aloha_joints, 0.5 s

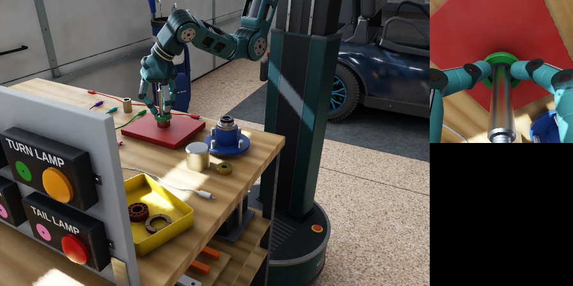R joints 3 14 102 -28 -87 -139, 491 -77 910, 0 0 -100, -64 77 0, 25, tips 0 -22 152, 18 10 152, -18 10 152. Torso joints 745. Base. Camera 1040 665 1308, -63 -61 -49, -70 72 0
[0.060, 0.246, 1.781, -0.492, -1.515, -2.426, 0.17, 0.000, -0.022, 0.152, 0.018, 0.010, 0.152, -0.018, 0.010, 0.152, 0.745, 0.000, 0.000, 0.000]

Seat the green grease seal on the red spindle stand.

[0.059, 0.238, 1.727, -0.494, -1.466, -2.398, 0.18, 0.000, -0.022, 0.152, 0.018, 0.011, 0.153, -0.018, 0.011, 0.153, 0.744, 0.000, 0.000, 0.000]
